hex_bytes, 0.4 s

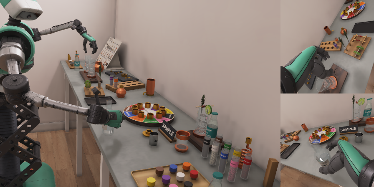R -105 486 1117, -29 57 77, 93 -1 36, 74, tips 15 2 124, 24 91 126, 7 91 126, -10 40 66, -21 39 60. L -350 322 1942, 0 100 -1, -97 0 24, 40, tips 15 -19 124, 24 -75 125, 6 -75 125, -10 -40 66, -21 -39 60. Base. Camera 568, 2 30 95, 100 -7 0

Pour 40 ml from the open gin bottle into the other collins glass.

80180687D8008008005978008588008007C58008007A4800800800800800800800800800800800800800956800800800800800800800800800800800800800800800800800800
